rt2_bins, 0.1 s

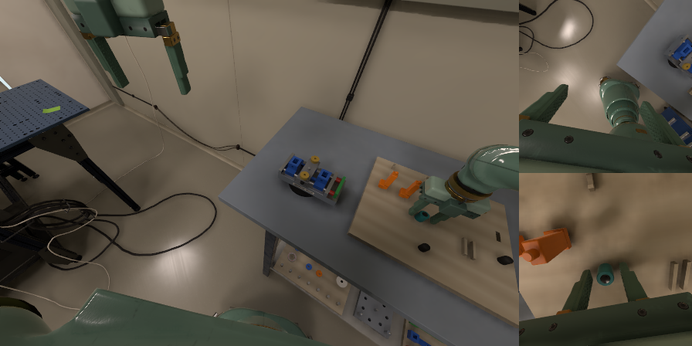R 475 -387 36, 0 0 -100, -32 -95 0, 42. L 444 259 358, 0 0 -100, 0 -100 0, 110. Base. Camera 162 14 513, 61 12 -78, 19 -98 0

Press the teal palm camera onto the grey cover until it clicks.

0 128 128 128 128 128 128 157 128 128 128 128 128 128 0 128 128 128
